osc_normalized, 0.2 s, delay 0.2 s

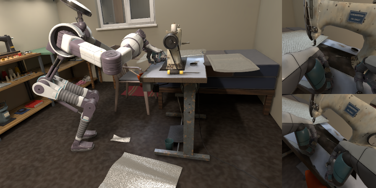R 749 -153 775, -1 0 -100, 99 -10 -1, 4, tips 24 41 133, 27 74 135, 9 56 80. L 820 -59 760, 18 -64 -75, -96 -27 0, 8, tips 26 -37 134, 27 -76 135, 9 -56 78. Base. Camera 522 -1602 1132, 6 92 -39, 99 -10 -8

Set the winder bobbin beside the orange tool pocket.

[0.000, 0.000, -0.020, 0.002, -0.012, 0.001, 1.00, 0.000, 0.000, 0.000, 0.000, 0.000, 0.000, 0.000, 0.000, 0.000, 0.000, 0.000, 0.000, 0.000, 0.000, 0.000, 1.00, 0.000, 0.000, 0.000, 0.000, 0.000, 0.000, 0.000, 0.000, 0.000, 0.000, 0.000, 0.000]
